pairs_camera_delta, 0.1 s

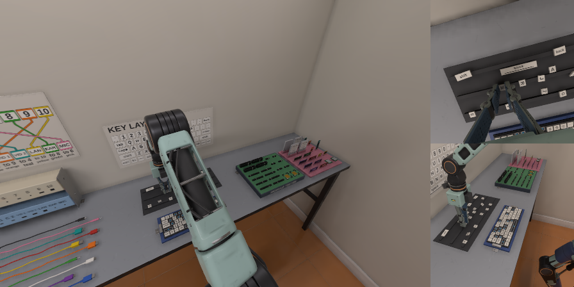R -255 240 868, 1 83 56, 90 -25 36, 16. Camera 716, 0 -83 -56

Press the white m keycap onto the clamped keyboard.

position x=+0 y=-1 z=-1 rotation rx=+0.1 ry=+0.0 rz=+0.0 grip=-4
